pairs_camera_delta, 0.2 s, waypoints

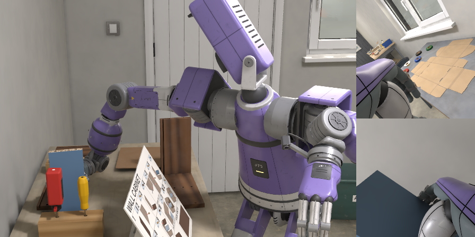R -360 205 1599, 21 29 -93, -98 7 -20, 96, tips 14 -12 123, 21 106 123, 4 106 124, -13 106 122. L 234 216 886, -8 99 5, 33 -2 94, 34, tips 15 -22 124, 21 -71 125, 4 -71 125, -13 -71 121. Base. Camera 791, -1 -96 -29

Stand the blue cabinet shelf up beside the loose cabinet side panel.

R: position x=+1 y=+5 z=+2 rotation rx=-0.3 ry=-0.2 rz=-0.2 grip=-8 thumb thumb_x=+0 thumb_y=+21 thumb_z=+3 index index_x=+0 index_y=-19 index_z=+4 middle middle_x=+1 middle_y=-5 middle_z=+0 ring ring_x=+1 ring_y=-9 ring_z=+2 | L: position x=+0 y=+0 z=+0 grip=+1 thumb thumb_x=+0 thumb_y=+0 thumb_z=+0 index index_x=+0 index_y=-1 index_z=+0 middle middle_x=+0 middle_y=+0 middle_z=+0 ring ring_x=+0 ring_y=+0 ring_z=+0 | base forward=+0 left=+0 turn_left=+0.0
